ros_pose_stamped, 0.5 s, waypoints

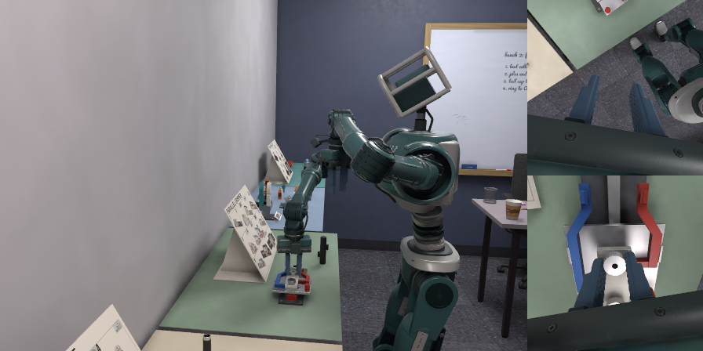R 427 113 76, 0 0 -100, -98 -22 0, 24. L 293 203 388, 0 0 -100, -70 -71 0, 36. Base. Camera 314 1651 703, 14 -97 -19, -99 -14 1
right_pose: {position: {x: 0.4268, y: 0.1126, z: 0.0757}, orientation: {x: 0.781, y: -0.624, z: -0.001, w: 0.002}}
right_gripper: {position: 0.0242}
left_pose: {position: {x: 0.2931, y: 0.2029, z: 0.3879}, orientation: {x: -0.925, y: 0.379, z: -0.001, w: 0.000}}
left_gripper: {position: 0.0362}
base: {forward: 0.0000, left: 0.0000, turn_left: 0.000}

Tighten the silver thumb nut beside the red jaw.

right_pose: {position: {x: 0.4317, y: 0.1107, z: 0.0760}, orientation: {x: 0.791, y: -0.612, z: 0.003, w: 0.001}}
right_gripper: {position: 0.0392}
left_pose: {position: {x: 0.2935, y: 0.2025, z: 0.3878}, orientation: {x: -0.925, y: 0.379, z: -0.001, w: 0.000}}
